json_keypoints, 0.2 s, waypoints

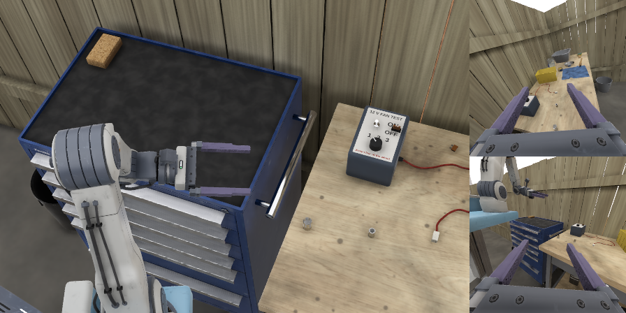R 650 -75 239, -24 97 -7, 97 23 -4, 80. L 488 461 372, 99 -1 -17, -4 -98 -20, 80. Camera 543 -215 1428, -6 56 -83, 100 -2 -9
{"right": {"points": [678.8, -191.6, 247.7, 601.9, -87.0, 241.5, 699.0, -63.6, 237.2]}, "left": {"points": [370.0, 461.9, 391.8, 486.1, 411.8, 361.5, 490.5, 509.6, 381.6]}}

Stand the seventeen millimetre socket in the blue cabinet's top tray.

{"right": {"points": [678.8, -191.7, 247.9, 601.8, -87.1, 241.7, 699.0, -63.7, 237.4]}, "left": {"points": [397.6, 460.2, 348.0, 512.8, 419.7, 303.6, 509.4, 518.8, 316.7]}}
